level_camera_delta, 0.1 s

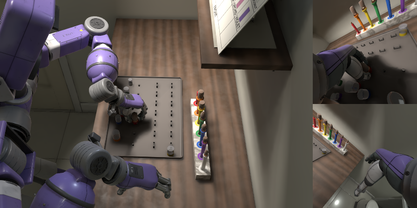R -44 793 376, 0 100 0, 99 0 13, 96, tips 15 -12 123, 21 106 124, 4 106 125, -13 107 122. L -94 1017 782, 0 100 0, -91 0 -42, 29, tips 15 -24 124, 23 -68 125, 7 -68 125, -10 -40 66. Base. Camera 1055, -1 77 64, 100 1 0

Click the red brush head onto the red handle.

R500500500 L500501500500500500493t500497500i500504500m500504500r500500500
